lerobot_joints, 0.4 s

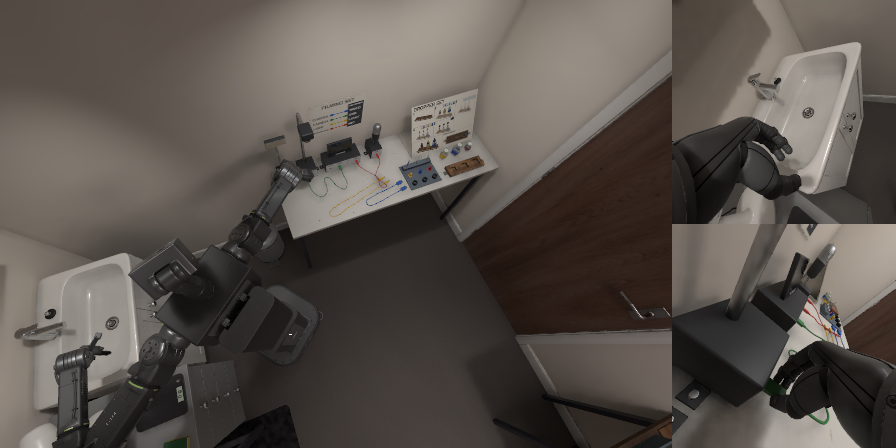R joints 67 87 -125 64 71 -52 132, 190 -745 867, 3 -5 -100, -66 -75 2, 11, tips 11 26 104, 20 50 105, 6 50 105, -8 36 47, -18 35 43. L joints 74 100 -81 135 65 -69 60, 363 384 1073, -18 -7 -98, -92 -33 19, 26, tips 13 -20 104, 20 -59 105, 5 -59 105, -9 -34 56, -18 -33 50. Torso joints 829. Base. Camera -374 -70 2239, 19 -34 -92, -87 -50 1
{"right_j1.pos": 66.8, "right_j2.pos": 86.7, "right_j3.pos": -125.4, "right_j4.pos": 64.5, "right_j5.pos": 71.4, "right_j6.pos": -51.7, "right_j7.pos": 132.1, "right_grip.pos": 14, "right_thumb_x.pos": 11.3, "right_thumb_y.pos": 25.8, "right_thumb_z.pos": 104.4, "right_index_x.pos": 19.6, "right_index_y.pos": 49.7, "right_index_z.pos": 105.3, "right_middle_x.pos": 5.9, "right_middle_y.pos": 49.9, "right_middle_z.pos": 105.2, "right_ring_x.pos": -8.1, "right_ring_y.pos": 36.2, "right_ring_z.pos": 47.2, "right_little_x.pos": -18.2, "right_little_y.pos": 34.7, "right_little_z.pos": 43.2, "left_j1.pos": 74.2, "left_j2.pos": 99.9, "left_j3.pos": -81.1, "left_j4.pos": 134.6, "left_j5.pos": 64.9, "left_j6.pos": -69.3, "left_j7.pos": 60.1, "left_grip.pos": 32, "left_thumb_x.pos": 12.6, "left_thumb_y.pos": -20.1, "left_thumb_z.pos": 104.1, "left_index_x.pos": 20.1, "left_index_y.pos": -58.8, "left_index_z.pos": 105.1, "left_middle_x.pos": 5.1, "left_middle_y.pos": -58.8, "left_middle_z.pos": 104.9, "left_ring_x.pos": -8.6, "left_ring_y.pos": -33.9, "left_ring_z.pos": 55.5, "left_little_x.pos": -18.2, "left_little_y.pos": -32.5, "left_little_z.pos": 50.2, "t1.pos": 829.1, "forward.pos": 0.0, "left.pos": 0.0, "turn_left.pos": 0.0}

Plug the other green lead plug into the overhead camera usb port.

{"right_j1.pos": 66.6, "right_j2.pos": 86.1, "right_j3.pos": -125.3, "right_j4.pos": 63.4, "right_j5.pos": 72.4, "right_j6.pos": -51.1, "right_j7.pos": 132.7, "right_grip.pos": 0, "right_thumb_x.pos": 17.3, "right_thumb_y.pos": 54.8, "right_thumb_z.pos": 91.4, "right_index_x.pos": 17.6, "right_index_y.pos": 35.7, "right_index_z.pos": 99.4, "right_middle_x.pos": 3.9, "right_middle_y.pos": 34.9, "right_middle_z.pos": 98.1, "right_ring_x.pos": -8.2, "right_ring_y.pos": 35.5, "right_ring_z.pos": 46.8, "right_little_x.pos": -17.7, "right_little_y.pos": 33.9, "right_little_z.pos": 43.9, "left_j1.pos": 74.2, "left_j2.pos": 99.8, "left_j3.pos": -81.1, "left_j4.pos": 134.5, "left_j5.pos": 64.9, "left_j6.pos": -69.4, "left_j7.pos": 60.2, "left_grip.pos": 33, "left_thumb_x.pos": 12.6, "left_thumb_y.pos": -19.5, "left_thumb_z.pos": 104.2, "left_index_x.pos": 20.1, "left_index_y.pos": -58.8, "left_index_z.pos": 104.8, "left_middle_x.pos": 5.0, "left_middle_y.pos": -58.7, "left_middle_z.pos": 104.9, "left_ring_x.pos": -8.6, "left_ring_y.pos": -33.9, "left_ring_z.pos": 55.5, "left_little_x.pos": -18.0, "left_little_y.pos": -32.5, "left_little_z.pos": 50.3, "t1.pos": 829.1, "forward.pos": 0.1, "left.pos": 0.0, "turn_left.pos": 0.0}
